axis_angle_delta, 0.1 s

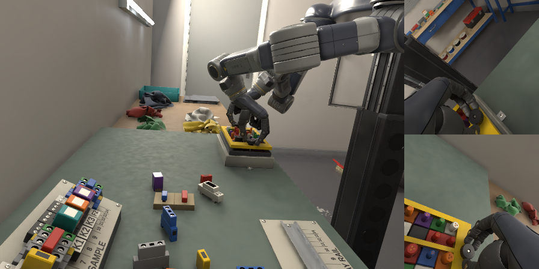R 356 -121 937, 0 0 -100, 96 -29 0, 20, tips 12 29 124, 24 66 126, 6 63 125, -10 42 57, -22 40 52. L 357 80 936, 0 0 -100, 96 -28 0, 19, tips 10 -30 123, 23 -66 126, 6 -62 125, -9 -41 57, -22 -41 51. Base. Camera 589 899 1179, -9 -96 -28, -99 7 8

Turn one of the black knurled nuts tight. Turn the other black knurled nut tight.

right position: 0.0 0.2 0.0; rotation: 0.11 0.08 0.99 0.5; gripper: 2.6; thumb: 0.1 -0.4 0.0; index: 0.0 0.4 0.0; middle: 0.0 0.4 0.0; ring: 0.0 0.0 0.0; little: 0.1 0.0 0.1
left position: 0.1 0.1 0.0; rotation: 0.23 -0.69 0.68 0.2; gripper: 2.4; thumb: 0.1 0.3 0.0; index: 0.0 -0.4 0.0; middle: 0.0 -0.3 0.0; ring: -0.1 0.0 0.0; little: 0.1 0.0 0.0
base: 0.0 0.0 0.0
